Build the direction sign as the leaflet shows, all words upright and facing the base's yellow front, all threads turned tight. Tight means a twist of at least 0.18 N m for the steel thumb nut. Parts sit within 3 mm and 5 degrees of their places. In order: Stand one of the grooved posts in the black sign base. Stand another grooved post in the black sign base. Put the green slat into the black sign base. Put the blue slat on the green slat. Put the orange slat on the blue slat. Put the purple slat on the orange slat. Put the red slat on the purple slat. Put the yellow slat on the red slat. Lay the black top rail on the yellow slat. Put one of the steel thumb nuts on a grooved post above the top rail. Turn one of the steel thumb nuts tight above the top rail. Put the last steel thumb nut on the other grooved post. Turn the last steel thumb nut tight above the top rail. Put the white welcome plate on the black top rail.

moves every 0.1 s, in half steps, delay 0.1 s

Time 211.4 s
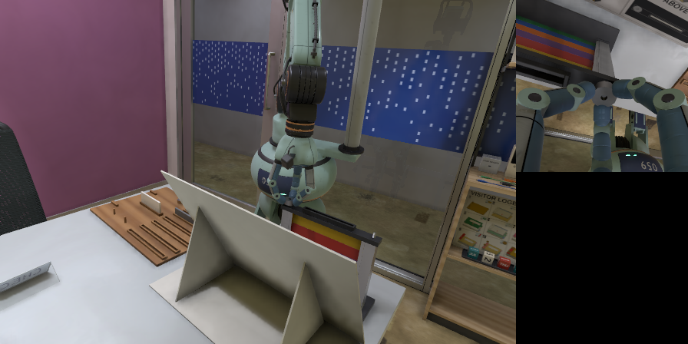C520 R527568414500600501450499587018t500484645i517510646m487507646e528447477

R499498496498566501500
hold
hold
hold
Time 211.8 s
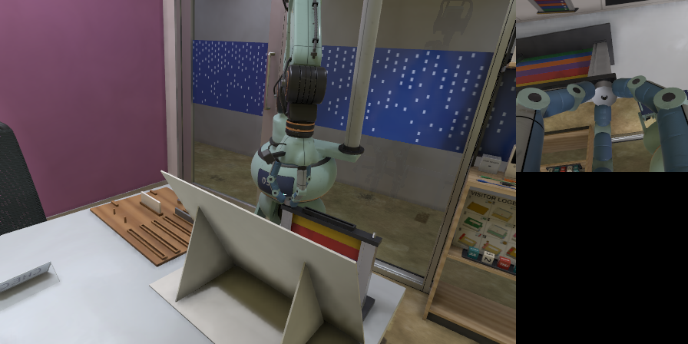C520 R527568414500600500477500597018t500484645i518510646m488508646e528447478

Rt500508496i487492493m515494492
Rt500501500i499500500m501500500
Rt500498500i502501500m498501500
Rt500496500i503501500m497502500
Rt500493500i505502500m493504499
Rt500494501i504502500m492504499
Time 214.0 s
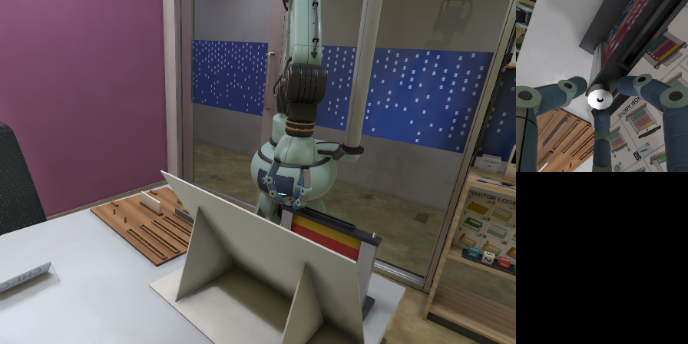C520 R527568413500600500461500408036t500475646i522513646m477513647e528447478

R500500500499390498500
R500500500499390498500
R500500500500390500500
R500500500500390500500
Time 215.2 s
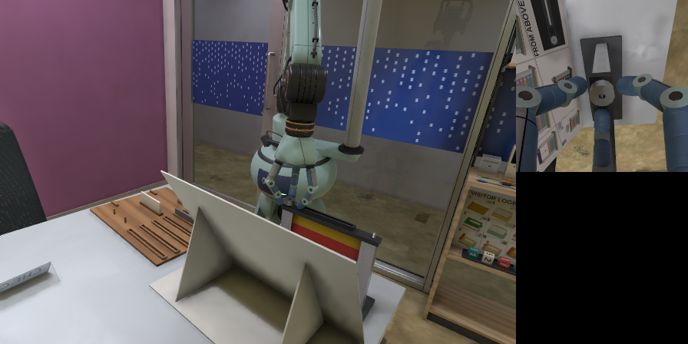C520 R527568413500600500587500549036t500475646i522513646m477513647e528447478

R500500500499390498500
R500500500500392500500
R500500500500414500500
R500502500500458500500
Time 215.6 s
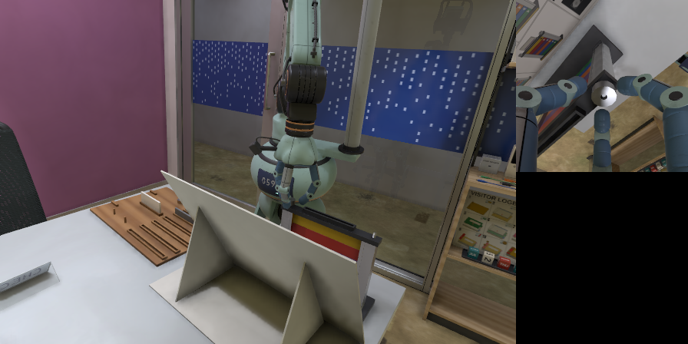C520 R527568413500600500529500596036t500475646i522513646m477513647e528447478

hold
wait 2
Rt500504501i497498501m505497500
hold
Rt500505500i496498500m505497500
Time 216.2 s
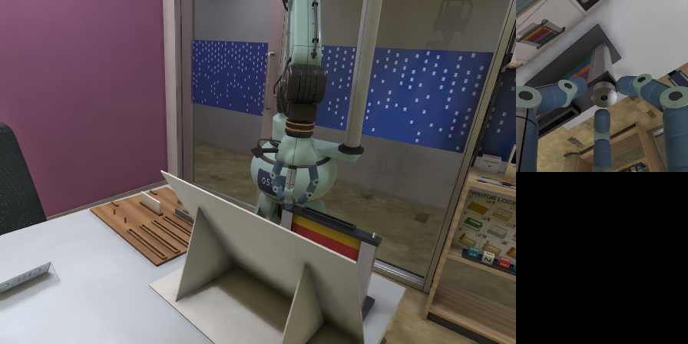C520 R527568413500600500525500597032t500477647i521512647m479512647e528447477

Rt500506500i495497500m505497500
Rt500506500i495497500m505497500
Rt500506500i499500500m505497500
Rt500502499i497498499m502499499
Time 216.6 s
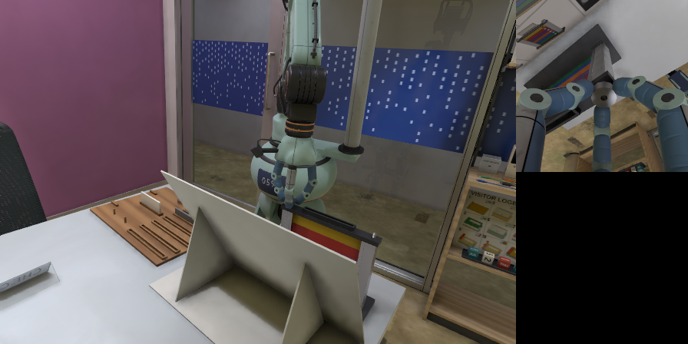C520 R527568413500600500525500597021t500483648i518510648m484509648e528447478

Rt500509495i487492493m512493493
Rt500515491i478488487m520489487
Rt500516492
R500498500500522500500i480488488
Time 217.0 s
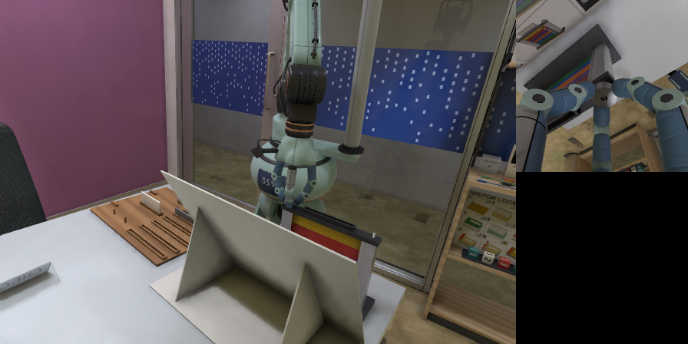C520 R527568413500600500525500597018t500485646i517510647m486508646e528447477

R500498500500564500500t500514493
R500498500500594500500m518490489
R500498500500602500500t500516492i478488487m519489488
R501498502500602500500t500518491i475487485m521488487
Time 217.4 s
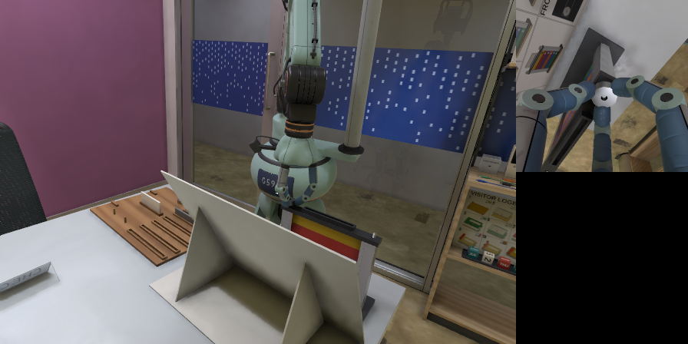C520 R526568413500600500576500565018t500484646i518509647m487508646e528447477

R502498501501604502500t500520489i472486482m523487484
R502498501501606502500t500521488i471486481m524486483
R502498501500604500500i471486482m524487484
R502498501498604501500
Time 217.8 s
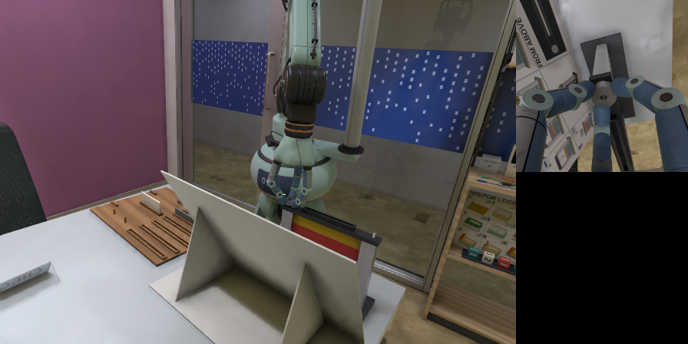C520 R526568413500600500600500494018t500484646i517508646m487507646e528447477

R504498501500604500500
R504498501500604500500
R504498501500602500500
R506498500500604500500
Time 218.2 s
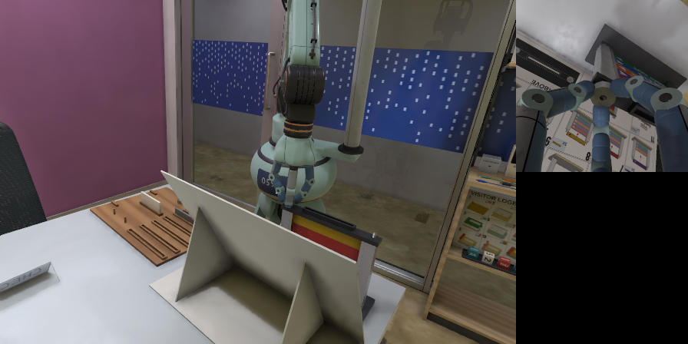C520 R526568413500600500567500426018t500484647i517508646m486507646e528447477

R506498498500604500500
R506498498498606501500
R505498496498604501500i474486483
R507498496500604500500
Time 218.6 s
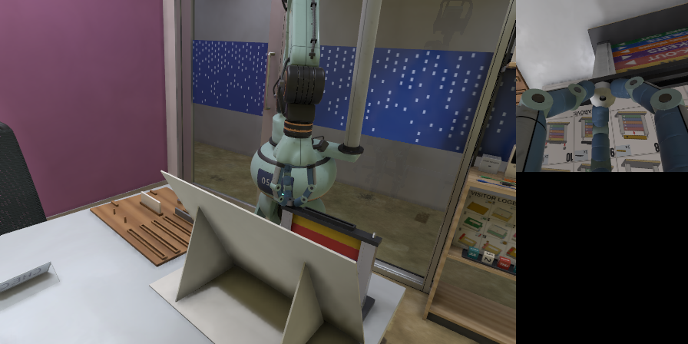C520 R526568414500600500495500400018t500484647i516509646m485506646e528447478

R507498496500604500500m526489483
R505498495498604501500
R505498495498604501500
R505498495498580501500
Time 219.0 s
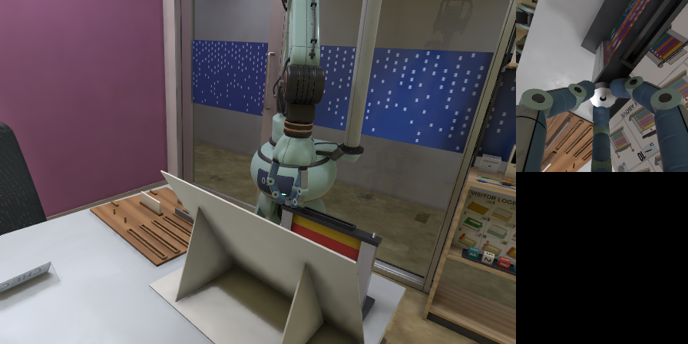C520 R526568414500600501427500432018t500484646i517508646m486508646e528447478

R504498493498540501500
hold
Ri472488482m524485483
hold
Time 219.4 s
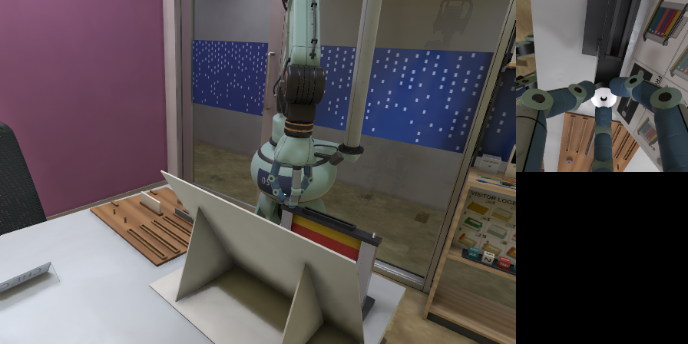C520 R526568414500600500416500446018t500484646i517507646m487509646e528447478

R504498493500518500500
R504498493500554500500
R504498493498578501500
R502498493498586501500i471489482m523484483
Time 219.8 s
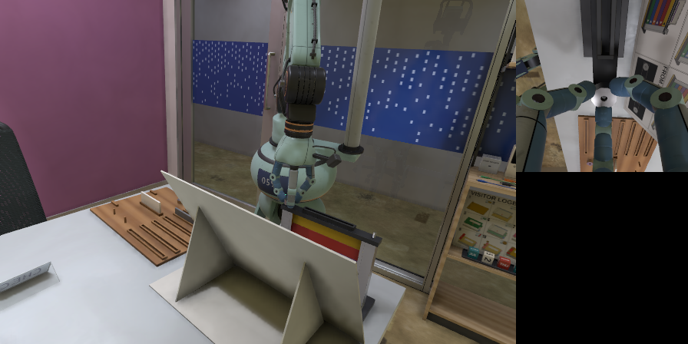C520 R526568414500600501403500477018t500484646i518507646m488510646e528447477

R502498491498568501500
R500498494498532501500i470492482m521479482
Rt501520489i472495484m522477482
hold
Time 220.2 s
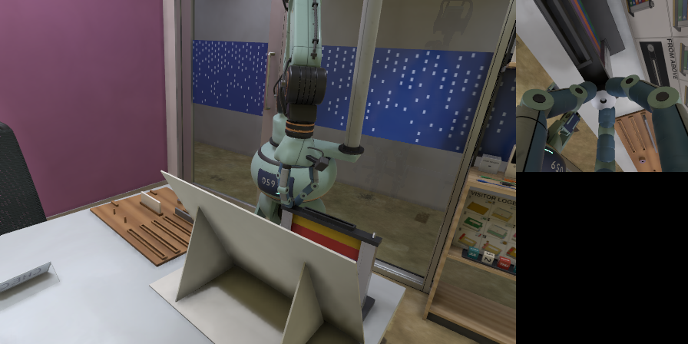C520 R527568414500600500400500507017t500485646i516504646m487514646e528447477

R499498498500500500500t501520489i472497485m521475482
hold
Rt501520489i471498484m521474481
R499498498500520500500
R499498498500552500500t501520489i471499484m520473481
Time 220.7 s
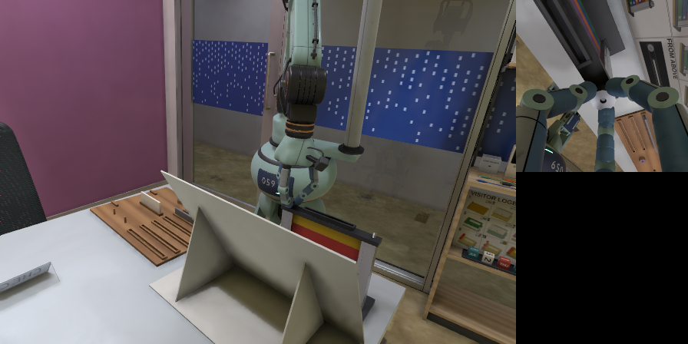C520 R527568413500600500400500508017t500485646i516504646m487513647e528447477

R499498498498556501500
R500498500498532501500t501520489i470501484m520471480
Rt501520489i470502484m519470480
hold
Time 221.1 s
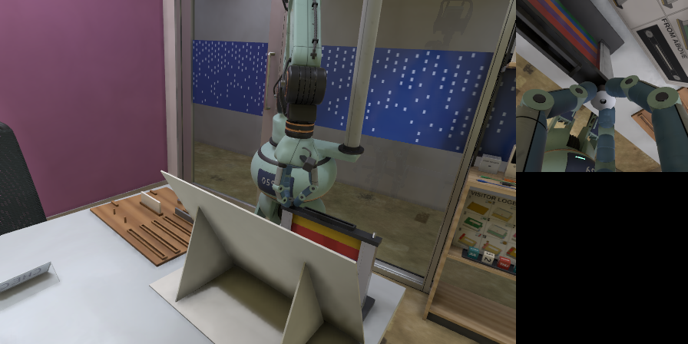C520 R527568413500600500407500537017t500486646i515504645m487514647e528447477

Rt501519489i470503485m519468480
hold
Rt501519489i470505485m519467479
R501496502
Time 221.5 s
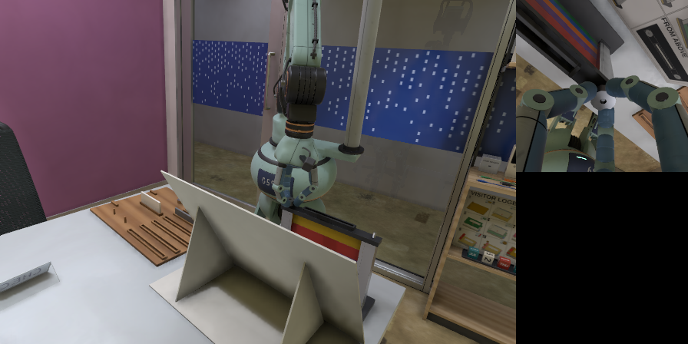C520 R527568413500600500407500537017t500486646i515504646m486513647e528447477

hold
hold
Rt501515492i477500489m520477484
Rt500505497i493500497m507492496
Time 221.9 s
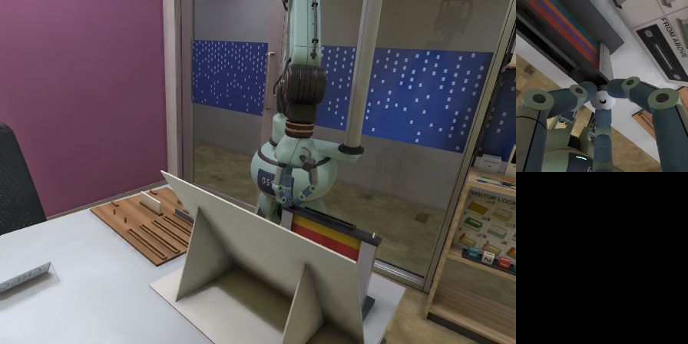C520 R527568413500600500407500537017t500486646i515506646m484511647e528447477

Rt500499500i501500500m500501500
R501496502t500497500i502502500m497501500
Rt500496500i503503500m495502500
Rt500491500i506507500m493502499
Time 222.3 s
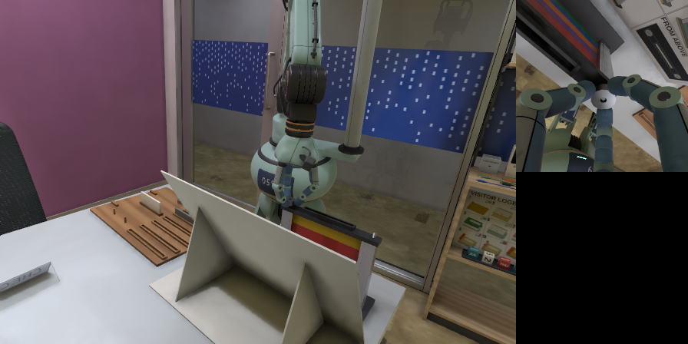C520 R527568413500600500407500537023t500483646i518506646m482513647e528447478

Ri506508500m495501499
Ri503505500m498500499
R500496500m500499500
R500478500
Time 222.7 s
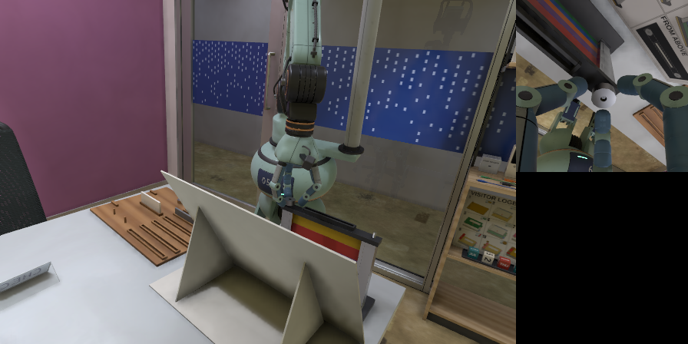C520 R527567413500600500407500538037t500474646i523513646m477514646e528447478

R500460500
R500454500
R497462503500498500500t500499500m499500500
R482476516500492500500
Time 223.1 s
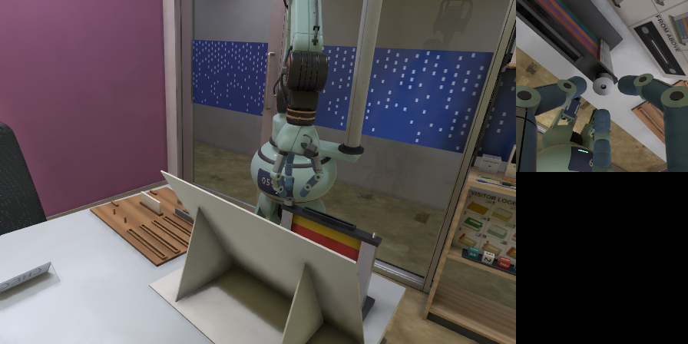C520 R527559414500600500407500537036t500474646i523513646m478513647e528444483

R464492533502486499500
R442498554502480499500
R428500568500476500500
R422500576500472500500
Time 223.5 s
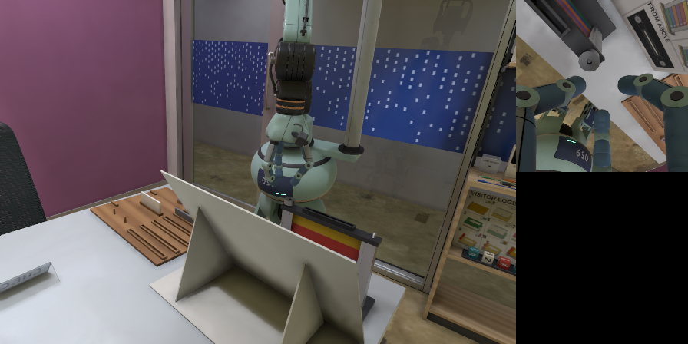C520 R517557422500600500403500526037t500473646i523513646m477513647e525440491

R424500575500472500500
R422502576501472502500
R422504576501472502500
R422510576502470501500
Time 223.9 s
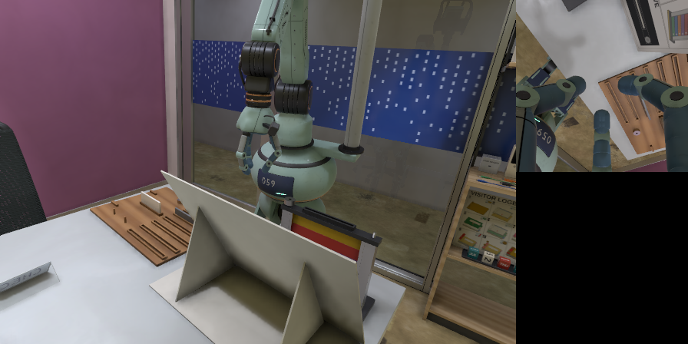C520 R500558439500600499400500505038t500473646i523513646m477513647e522436500

R422518576502470501500
R423526573502470501500
R424534571501470502500
R428542570501470502500
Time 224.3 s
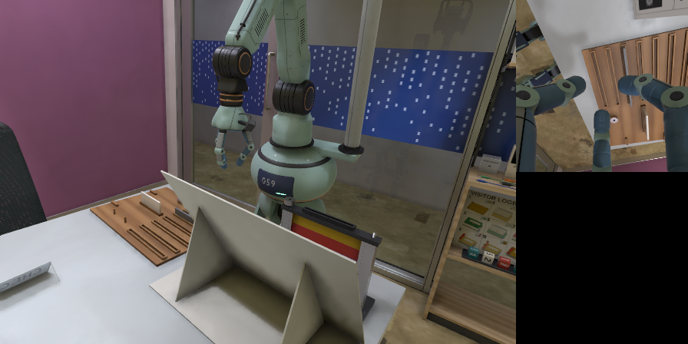C520 R484562455501600500402500483038t500473646i523513646m477513647e517436503

R430548567502470501500
R431554565502470501500
R434560562500470500500
R436566561500470500500
